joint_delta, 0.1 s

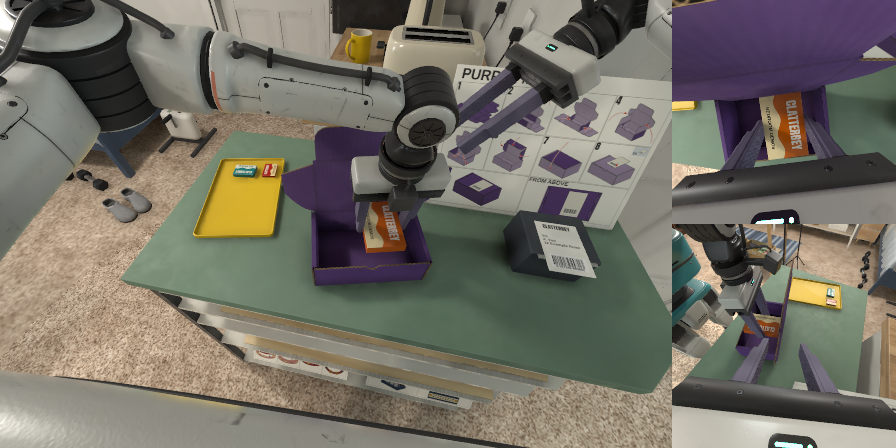R joints 89 27 -72 42 122 -100 -81, 573 -145 233, -21 67 -71, 97 24 -5, 55. L joints 99 4 -101 88 87 -81 96, 467 -34 102, 19 4 -98, 21 -98 0, 69. Torso joints 399. Base. Head 8 52. Camera 145 9 501, 61 8 -79, 13 -99 0

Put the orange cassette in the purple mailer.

L498493502491495503499490 B500500500
